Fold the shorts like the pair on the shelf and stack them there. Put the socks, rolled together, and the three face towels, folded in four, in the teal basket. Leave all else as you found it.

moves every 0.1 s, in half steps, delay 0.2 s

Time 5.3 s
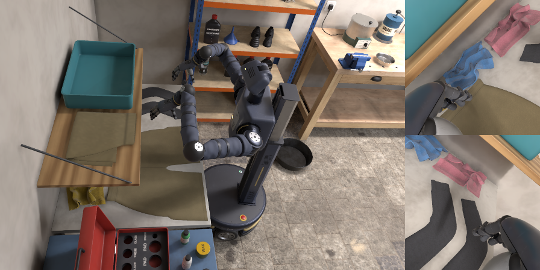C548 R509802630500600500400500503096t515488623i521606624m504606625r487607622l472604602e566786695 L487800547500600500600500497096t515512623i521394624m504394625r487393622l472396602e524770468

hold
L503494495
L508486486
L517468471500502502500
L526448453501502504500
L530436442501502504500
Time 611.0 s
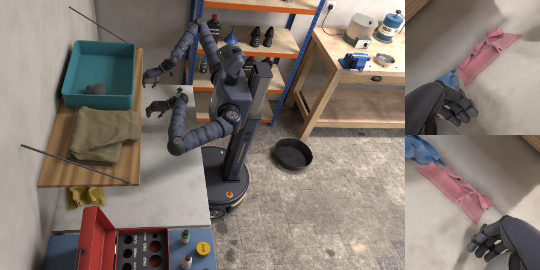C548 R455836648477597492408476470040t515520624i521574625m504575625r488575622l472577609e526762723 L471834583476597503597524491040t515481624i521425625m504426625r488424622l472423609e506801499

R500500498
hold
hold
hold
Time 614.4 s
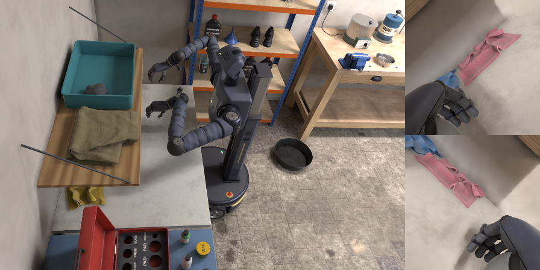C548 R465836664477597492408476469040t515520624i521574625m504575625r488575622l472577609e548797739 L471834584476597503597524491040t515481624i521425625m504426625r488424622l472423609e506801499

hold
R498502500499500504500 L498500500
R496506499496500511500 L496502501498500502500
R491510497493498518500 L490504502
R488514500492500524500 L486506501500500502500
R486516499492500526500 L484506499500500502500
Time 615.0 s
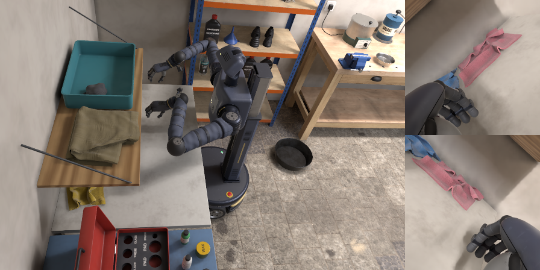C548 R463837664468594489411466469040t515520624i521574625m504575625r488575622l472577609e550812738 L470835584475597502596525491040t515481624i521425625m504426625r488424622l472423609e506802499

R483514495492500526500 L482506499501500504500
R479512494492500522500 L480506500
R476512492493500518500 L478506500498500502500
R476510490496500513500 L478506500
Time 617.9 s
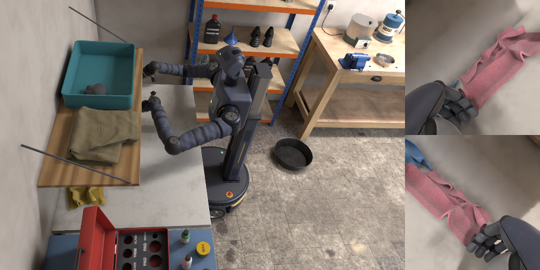C548 R425843642469594489411467469037t515521624i521572625m504573625r488573622l472575609e512843707 L432843583471596502595529491037t515479624i521427625m504428626r488427622l472425609e503807505

R491500497t500508499i500495500m500497500 L490500500t500495499i500503499m500503499e497492505
R489500496502500498500t499496501i500502501m500501501 L488500500t500502501i500501500m500501500
R489500496i500501500m500498500 L488500500
R489500496 L487500498
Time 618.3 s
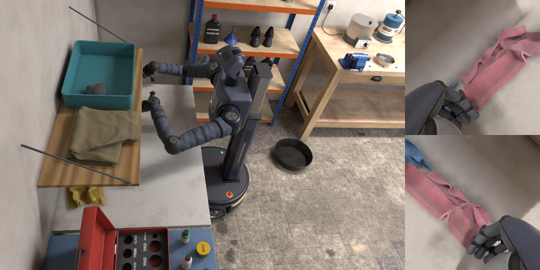C548 R424844642469595489411467469028t516527623i521569625m504571625r488571622l472573609e510842706 L431843582471596502595529491029t515474624i521430625m504430625r488429622l472426609e502806505

R489502496 L489500498t500501500
R489500496 L489502498
R489500496500500498500 L490502500
R489500496 L488502500500500498500
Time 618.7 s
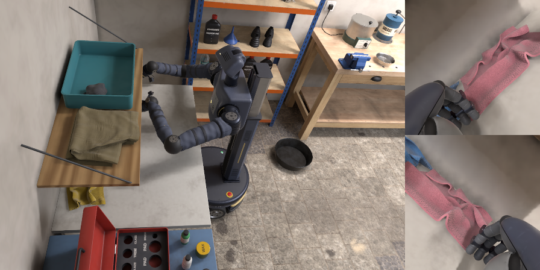C548 R421844641470595490410469469032t515523624i521571625m504570625r488571622l472573609e508842704 L428843582471596502595529491032t515477625i521430625m504429625r488429622l472426609e502806506

R489502496502500498500 L488500500
R489502496 L488500500
R489500498 L489500498
R489500498500502500500 L489502498
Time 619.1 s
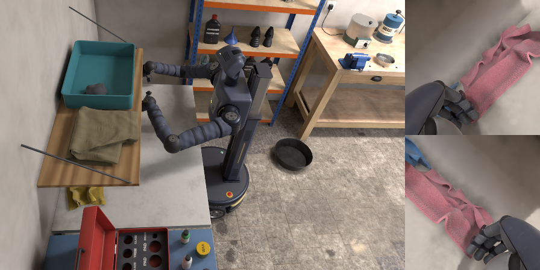C548 R419844640472595490410470469032t515523624i521571625m504570625r488571622l472573609e506841702 L426844582472596502596528491032t515477625i521430625m504429625r488429622l472426609e501806507

R489500496500502498500 L490502500
R489502496502500498500 L488502500502500500500
R489502496 L488500500
R491500496 L490500500500500498500
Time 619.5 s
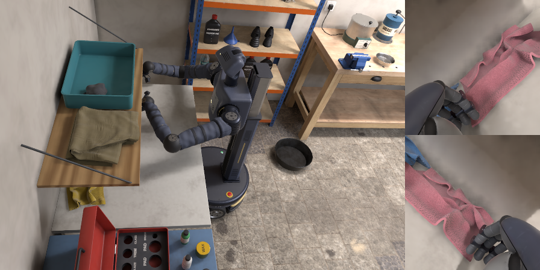C548 R417844640473596491409471470032t515523624i521571625m504570625r488571622l472573609e505841700 L423844582472596502596528491032t515477625i521430625m504429625r488429622l472426609e501807508

R489500498500500498500 L489500498
R489502498 L487500498
R489502496502500498500 L488502500
R489502496 L490502500
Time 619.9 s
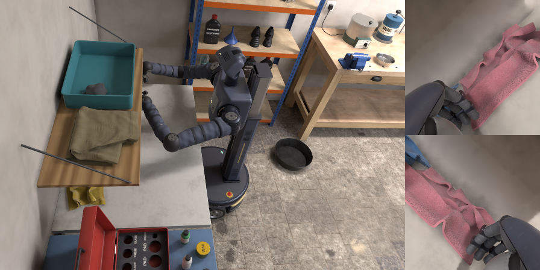C548 R414844639474596491409472469032t515523624i521571625m504570625r488571622l472573609e503840698 L421844582473596502596527491032t515477625i521430625m504429625r488429622l472426609e500807509

R489500498 L490502500500500498500
R489500498500500498500 L489500498
R489500498 L487500498
R489502498 L487500498
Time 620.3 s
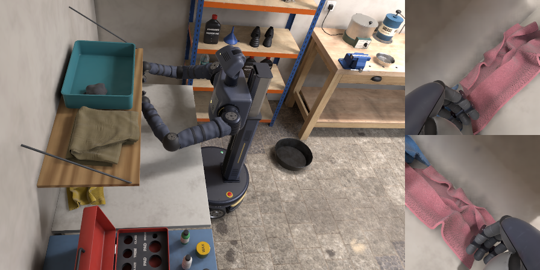C548 R412845638475596492409473469032t515523624i521571625m504570625r488571622l472573609e501840696 L418845582474597502596526491032t515477625i521430625m504429625r488429622l472426609e500807511

R489502498502500498500 L490502500502500498500
R489500498 L490502500
R487500498 L487502498
R487502498500500498500 L487502498e495490507
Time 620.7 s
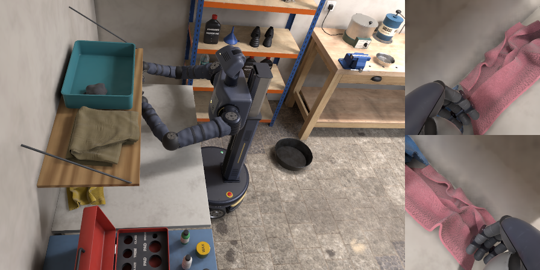C548 R410845638476597492408475469032t515523624i521571625m504570625r488571622l472573609e500839695 L416845582475597503596525491032t515477625i521430625m504429625r488429622l472426609e499807512

R490502500 L490502500500500498500e497492507
R490502500 L490500500
R489502498502502500500 L489502498500500498500
R489504498502500498500 L489502498
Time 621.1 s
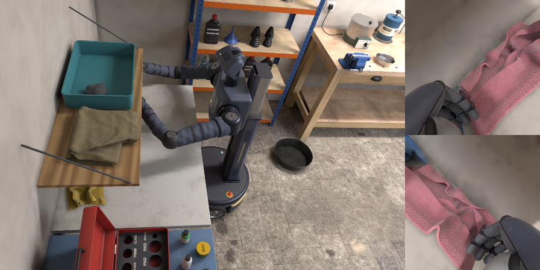C548 R407845638478597492408476469032t515523624i521571625m504570625r488571622l472573609e498838693 L413846581476597503597524491032t515477625i521430625m504429625r488429622l472426609e498806513

R487500498 L487502498500500498500
R488500500500500498500 L487500498
R487502498 L490500500500500498500
R487502498502500498500 L490502500500500498500
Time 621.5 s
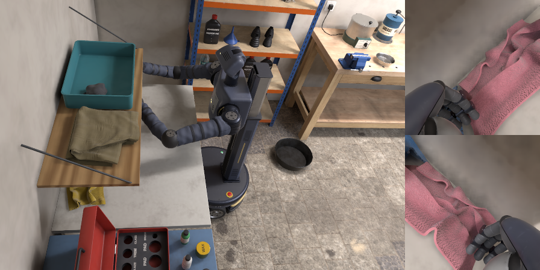C548 R405846637479597493408478469032t515523624i521571625m504570625r488571622l472573609e497837691 L411846581477597502597523491032t515477625i521430625m504429625r488429622l472426609e498806515

R489502498502500498500 L489502498500500498500
R489502498502500498500 L489502498499500496500
R490504500501500496500 L490502500499500496500
R490502500501500496500 L488502500499500496500
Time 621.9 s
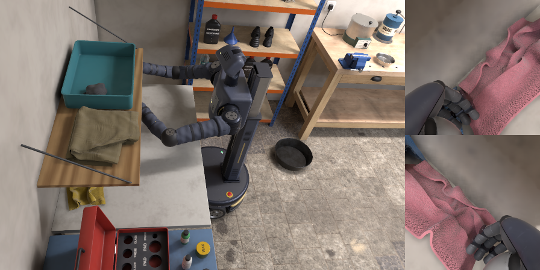C548 R402847637481598494407480469032t515523624i521571625m504570625r488571622l472573609e495835689 L409847580479598502597521491032t515477625i521430625m504429625r488429622l472426609e497806517

R489504498501500496500 L487504498499500494500
R491506497503500493500 L489506498499500492500
R492506499504500489500 L492506499498500490500
R492504499504500489500 L494506499500500488500
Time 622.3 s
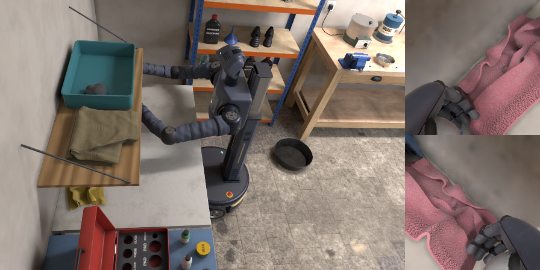C548 R400848637484599495407483468032t515523624i521571625m504570625r488571622l472573609e493834686 L406847580483599502598517491032t515477625i521430625m504429625r488429622l472426609e496805520

R494506499504500489500 L494508499499500486500
R496508499504500487500 L494508499498500486500
R496506499505500485500 L496506501498500486500
R498504498504500489500 L498504500500500488500
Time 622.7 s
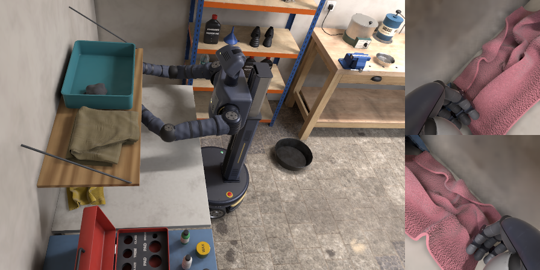C548 R399849637493600498406492468032t515523624i521571625m504570625r488571622l472573609e490830683 L405849580493600501599508491032t515477625i521430625m504429625r488429622l472426609e494805525

R500502498503500493500
L502502500500500498500m500501500
hold
L500502500i500499500
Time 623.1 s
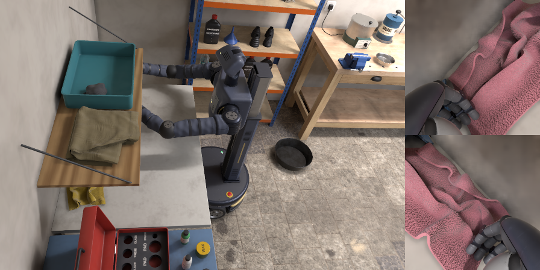C548 R399850637500600500405500468032t515523624i521571625m504570625r488571622l472573609e488828680 L405850580499600501600501490032t515477625i521430625m504429625r488429622l472426609e494804528

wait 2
R500502500 L500504500m501500500
R500506500 L500506500
R500506500 L500506500
R498506500 L500506500i501500501
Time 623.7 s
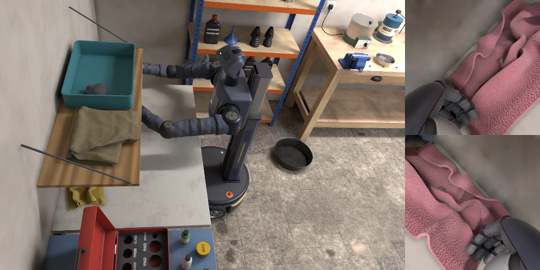C548 R399850637500600500405500468032t515523624i521571625m504570625r488571622l472573609e488828680 L405850580499600500600501491032t515477625i521430625m504430625r488429622l472426609e493804528

R498508500i501499500 L500508500
Rm500501500
Li500499500
Lm499500500
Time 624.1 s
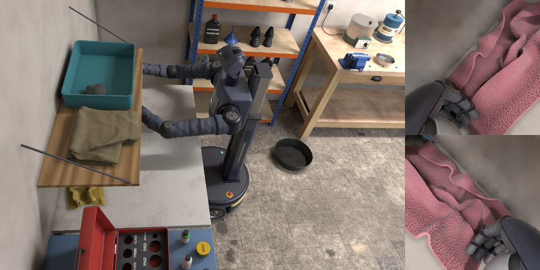C548 R399851637499600500405499468032t515523624i521570625m504570625r488571622l472573609e488828680 L405850580499600500600501491032t515477625i521430626m504430625r488429622l472426609e493805528

R500506500i500500501
Rm500502501
Rt500505500i500496500m500496500r500495500l500495500 L500508500t500494500i500506500m500504500r500506500l500505500
R500508500i500494499
Ri500493499m500495500r500495500l500495500 L500510500i500507500r500506500l500505500
Rt500504500i500495500m500496500r500495500l500495500 Lt500495500i500507500m500504501r500506500l501505500
Rt500504500i500496500m500496500r500495500l500495500 Lt500496500i500507500m500504501r500506500l501505500
